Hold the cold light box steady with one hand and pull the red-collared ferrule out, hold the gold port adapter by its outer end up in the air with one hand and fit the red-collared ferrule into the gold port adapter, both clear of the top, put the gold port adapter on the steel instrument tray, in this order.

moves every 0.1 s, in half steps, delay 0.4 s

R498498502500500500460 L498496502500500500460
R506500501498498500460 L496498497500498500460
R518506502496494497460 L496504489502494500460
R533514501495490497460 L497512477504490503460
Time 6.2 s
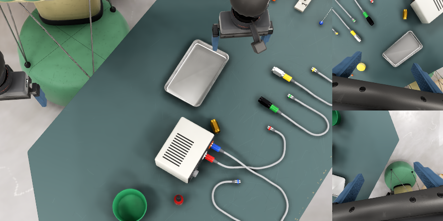C569 R404746351500600500400500495110e279711363 L536757393500600500400500495110e574748503

R547520500493484494460 L495516466505486503460
R562524499491480494472 L493522458507480504472
R576530498487476493500 L488526448507476506500
R586534500486474491500e571520482 L488530442509474506500e496466442
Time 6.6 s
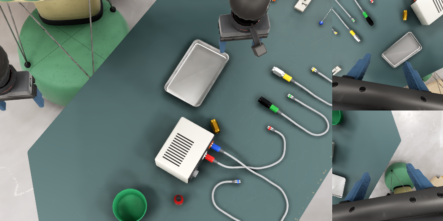C569 R406748351501600498400501491069e281711362 L536758391500600501400500491061e575747502

R590538500486472491500 L489532436509472506500e495452438
R592538499484470490500 L488534430509468506500e492434433
R597538498484470488500 L488536430511468506500e489440426
R594538499486472489500 L488534430511468506500e485444423
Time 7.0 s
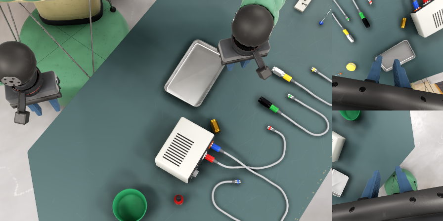C569 R422754349506599491403504475034e291715359 L534764380495600507403497476025e575742494

R596538500484470490500 L486536430509470506500e482438423
R594538499484470490500 L488534432509470506500
R594536501484470488500 L489532434509470506500
R594536501484470488500 L488534432509470506500e471454414
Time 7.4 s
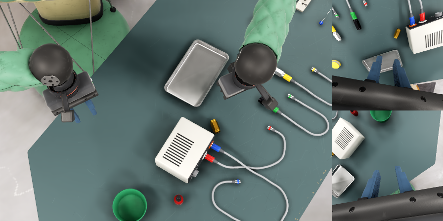C569 R443763349516597483411506454034e306719356 L532772365488598514411496454025e573732481

R596538500484470488500 L486534430509470506500e466452411
R592538499486472491500 L485536434509472506500e465464413
R590538500486474491500 L485540437509472506500e461468412
R582542499488476491500 L483546445507474506500e462474418
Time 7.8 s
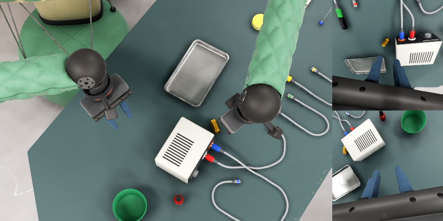C569 R465773348527594477425505434034e322725354 L530781349480596518425497434025e569720465

R568548496489480492500 L482550461504480503500
R550546496493486494500 L479550481502488502500e480504451
R529548496496494497500 L482546500e481496463
R515538495 L484534509500498500500e485496472
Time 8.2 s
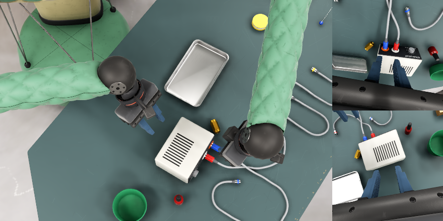C569 R483781348536590474439502421034e337732355 L528789336472594520439499421025e562711448

R507526495498500498500 L488522510
R503514496 L491510506
R500506500
hold
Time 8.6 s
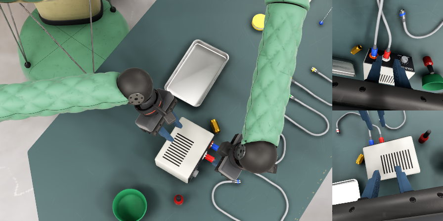C569 R495794346542587474447500415034e345740355 L524802331468593520447500415025e558709440

L500496502
hold
hold
hold
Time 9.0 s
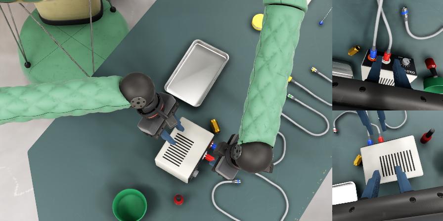C569 R496797345543586474448500415034e346742356 L522805332468593520448500415025e557709439

R496494501 L497494504
R495492503 L495492505
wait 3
R502506498 L498506502
R505514497 L495516505
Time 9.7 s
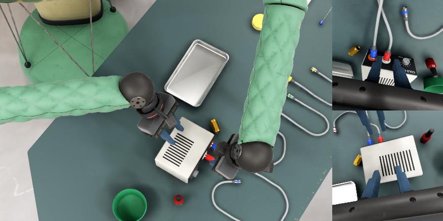C569 R496796345543586474447500415034e346742356 L522804332468593520448500415025e558708440

R507518497 L492524507
R509520498 L492528507
R506518499 L491524506
R502516500 L490520508
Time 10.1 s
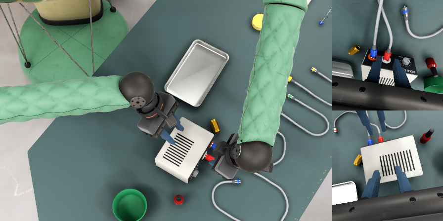C569 R496797345543586474447500415034e346742356 L522805332468593520448500415025e558709439

R498514500 L490516508
R498512502 L492512507
R498514502 L495508503
hold
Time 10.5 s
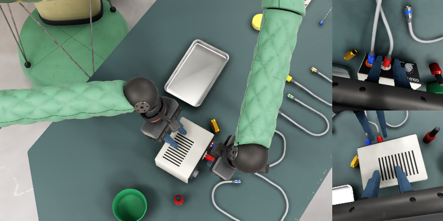C569 R498802344543587474447500415034e348745356 L521811333468593520448500415025e558710438

hold
L500496502500500500475
hold
hold
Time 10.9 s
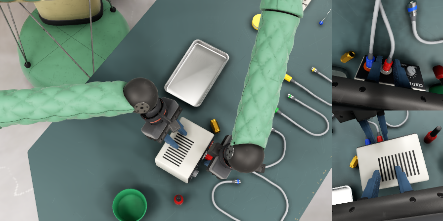C569 R498803344543586473447500415034e348746356 L519814334468593520448500415025e557711438

hold
hold
hold
L505496497
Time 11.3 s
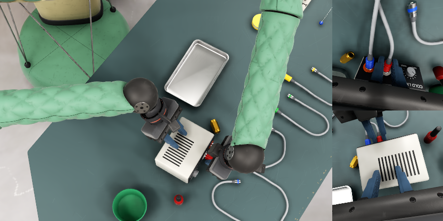C569 R498803344544586473448500415034e348746356 L519815334468593520448500415015e557712437

L512496492
L519494490
L521494488
L526494485
L530494482
L528496483e484498470
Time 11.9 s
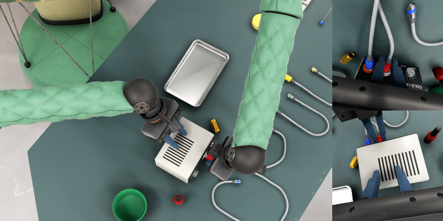C569 R498803344544586473448500415034e348746356 L520815333468592520447500415014e557712437

L523496487e478488467
L514494493e483492474
hold
hold
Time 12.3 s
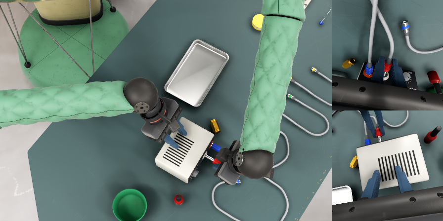C569 R498803344544586473448500415034e348746356 L525815330468593520447500415014e556712435

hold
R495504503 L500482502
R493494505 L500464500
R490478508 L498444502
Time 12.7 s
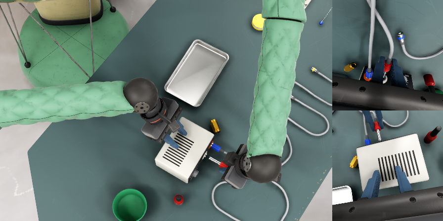C569 R498803344544586473448500415034e348746356 L529815328468593520448500415014e554709432

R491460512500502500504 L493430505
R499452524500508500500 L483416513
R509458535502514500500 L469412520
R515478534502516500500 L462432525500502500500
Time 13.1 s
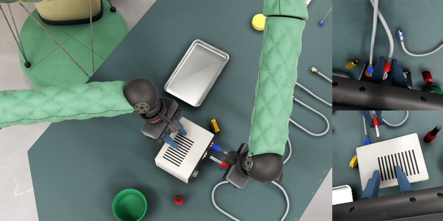C569 R498803344543586474447500415034e348745356 L529812328468593520448500415016e554708434

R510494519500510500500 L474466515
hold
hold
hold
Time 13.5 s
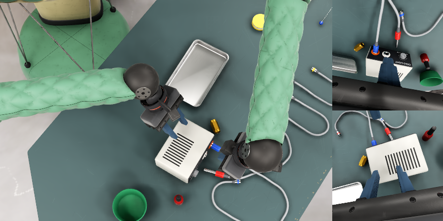C569 R498794349541587472443501418038e349740356 L526795330468593519448500415000e555702439

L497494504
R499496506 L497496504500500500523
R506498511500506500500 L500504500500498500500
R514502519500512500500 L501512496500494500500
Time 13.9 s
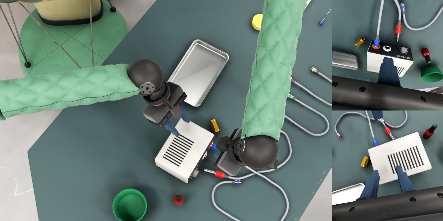C569 R500794351540587470439501421038e352739357 L523792331468593520447500415000e555700441

R526506532500518498500 L504520493500492500500
R532508542500522498500 L504526491500490500500
R540508551500528498500 L504532489498486500500
R547510559500532498500 L505538487498484500500
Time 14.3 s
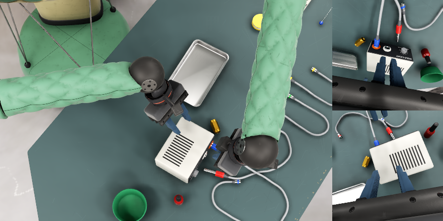C569 R501794353539587469437501423038e353739357 L523793331468593520448500415021e555700441

R548520553500532498500 L507538487500486500500
R546530542500528498500 L505536487500486498500
R536540516500518498500 L502528488498488498500
R524544495500508500500 L502522492498490500500
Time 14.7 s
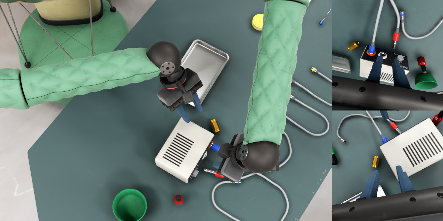C569 R509797362534586463423502436038e364739361 L524800328466593516456500410023e555702439

R513536486500502500500 L501514494500494500500
R506524491 L501508496500496500500
R501508496 L500502500
hold
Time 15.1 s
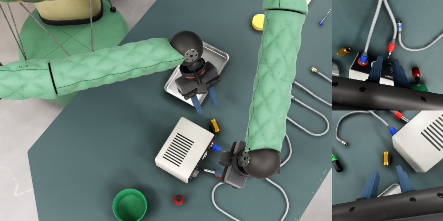C569 R519805368527586458413503450038e379742367 L525808325465593513465500406023e554705435

hold
hold
L498496502
hold
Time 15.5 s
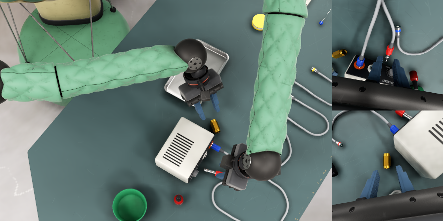C569 R520810366527586458413503451038e382745368 L526810324465593512467500406023e554706434

R498498500
hold
hold
L498498502
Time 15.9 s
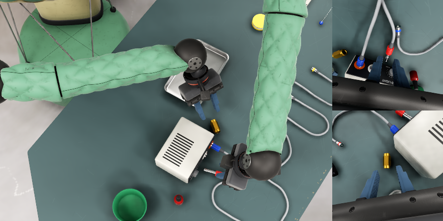C569 R520810366527586458413503451038e382745368 L526810324465593512467500406023e554706434

L498510502
L500524502
L500530502
L498530500
L498526502
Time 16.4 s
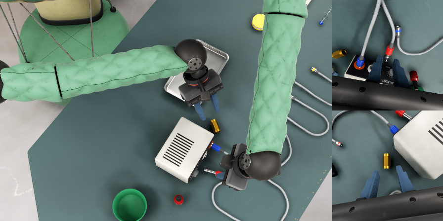C569 R520810366527586458413503451038e381745368 L526810324465593512467500406023e554706434

L498518502
L500508502
L500500502
L500500502500500500477
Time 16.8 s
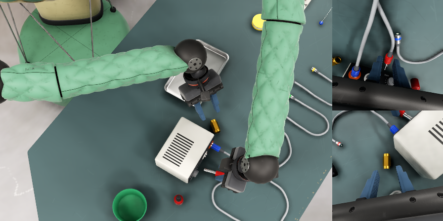C569 R520810366527586458413503451038e381745368 L526817324465593513467500406023e554709432

hold
hold
hold
hold
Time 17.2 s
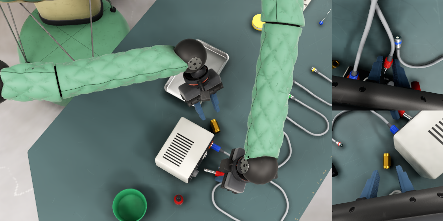C569 R520810366527586458413503451038e381745368 L526820324465593512467500406023e554710431

hold
R500506498e509526506 L502484500
R504516493e511530506 L508470500e496502491
R506522489 L509450498e496502497
R506524489 L508434500500502500500
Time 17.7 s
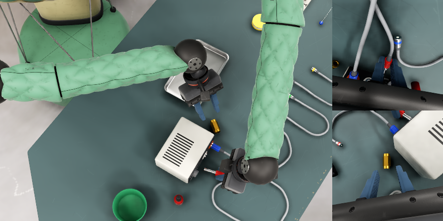C569 R520810366527586458413503451038e381745368 L526820324464593513467500406014e554710431

R506518491 L502410500498504502500
R504518493 L492406509500506502500
R504516493 L478404518500506502500
R503512495500500500462 L462408527500506502500
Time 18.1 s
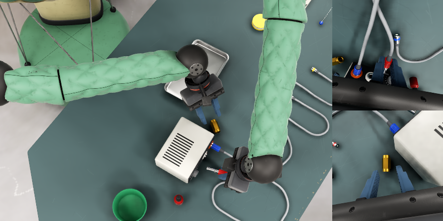C569 R522815364527587458413503451038e382749369 L528813323464593512467500406014e554709432

R502504498 L445422539500506502500
L432436549499506504500
L427444554499506504500
L423444555499506504500
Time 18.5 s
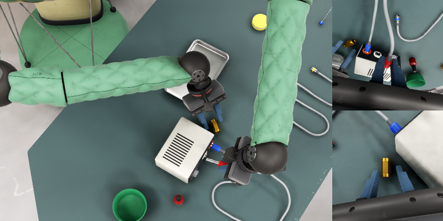C569 R523819362527587458413503451038e383751370 L525793326464592512463498407014e555702439

L428440552500506502500
L432432551500506502500
L442420545499506504500
L455412540499506504500
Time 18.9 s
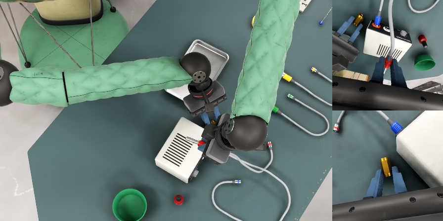C569 R523820361527587458413503451021e384752370 L511780336463592513459496409014e557697448

L471402531499506504500
L488398526499506504500
L515408526499508504500e506502518
L543420527499508504500
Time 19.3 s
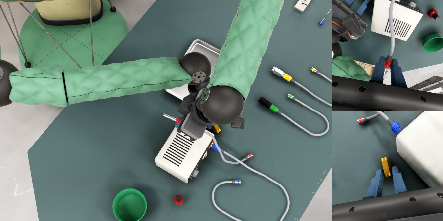C569 R523820361527587458413503451021e384752370 L498765346461591514455494411014e559693457

L566446528499506504500
L578464529500506502500
L584478530500506502500
L582484527500506502500
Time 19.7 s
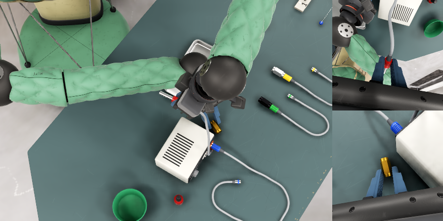C569 R523820361527587458413503451021e384752370 L498745352460590515451492413014e559691464

L573486523500506500500
L557488520500506500500
L540490515
R498498502 L527494510e505518497
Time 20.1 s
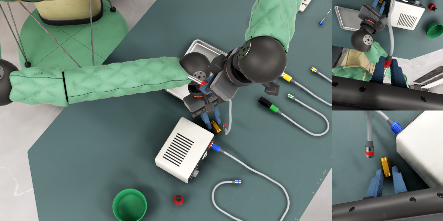C569 R523820361527587458413503451021e384752370 L516738358458589515447490416014e564697472

L513494507e502512492
Le500502492
hold
hold
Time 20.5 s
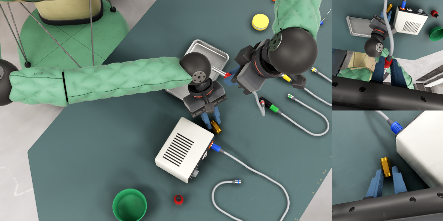C569 R523820361527587458413503451021e384752370 L527736361457589517445489417014e567702477

hold
hold
hold
hold
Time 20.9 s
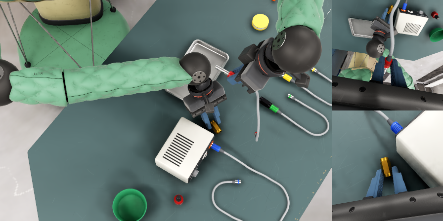C569 R523820361527586458413503451021e384752370 L529736362458589517445490417014e567704477

hold
hold
hold
hold
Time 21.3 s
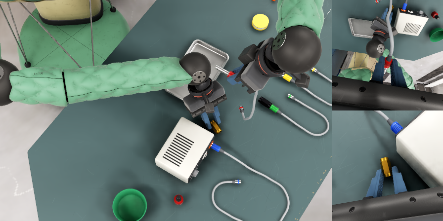C569 R523820361527586458413503451021e384752370 L529736362458589517445489417014e567704477

hold
hold
hold
hold
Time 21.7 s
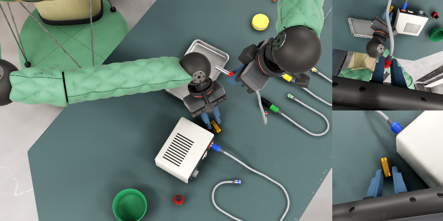C569 R523820361527586458413503451021e384752370 L529736362458589517445489417014e567704477

hold
hold
hold
hold
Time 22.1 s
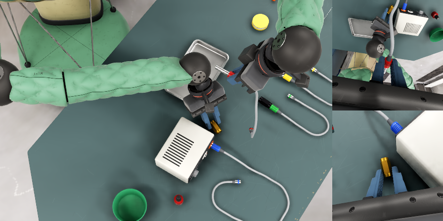C569 R523820361527586458413503451021e384752370 L529736362458589517445489417014e567704477

hold
hold
hold
hold
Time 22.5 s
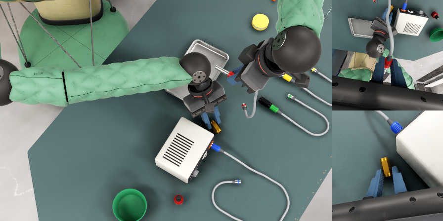C569 R523820361527586458413503451021e384752370 L529736362458589517445489417014e567704477

hold
hold
hold
hold
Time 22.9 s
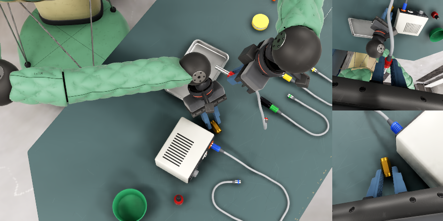C569 R523820361527586458413503451021e384752370 L529736362458589517445489417014e567704477

hold
hold
hold
hold
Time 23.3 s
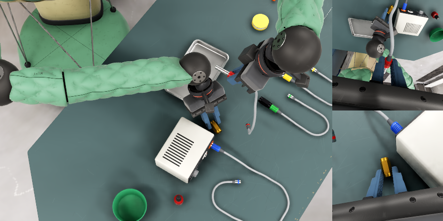C569 R523820361527586458413503451021e384752370 L529736362458589517445489417014e567704477

hold
hold
hold
hold
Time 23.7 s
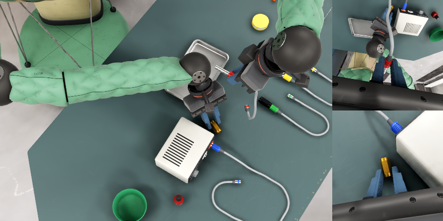C569 R523820361527586458413503451021e384752370 L529736362458589517445489417014e567704477

hold
hold
hold
hold
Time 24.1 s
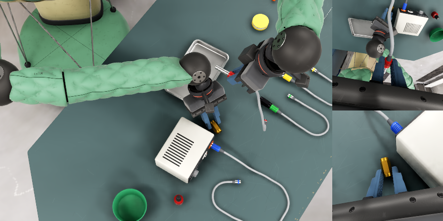C569 R523820361527586458413503451021e384752370 L529736362458589517445489417014e567704477

hold
hold
hold
hold
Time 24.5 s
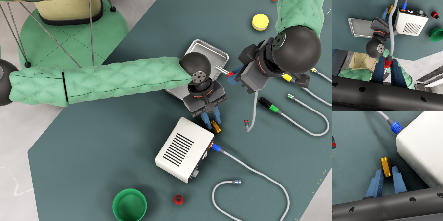C569 R523820361527586458413503451021e384752370 L529736362458589517445489417014e567704477

hold
hold
hold
hold
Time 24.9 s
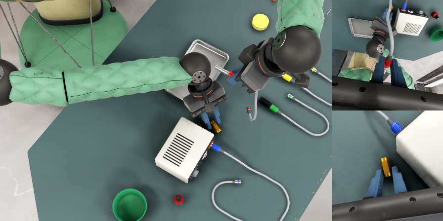C569 R523820361527586458413503451021e384752370 L529736362458589517445489417014e567704477

hold
hold
hold
hold
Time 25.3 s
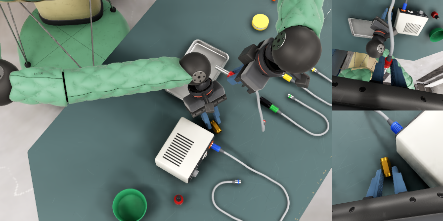C569 R523820361527586458413503451021e384752370 L529736362458589517445489417014e567704477

hold
hold
hold
hold
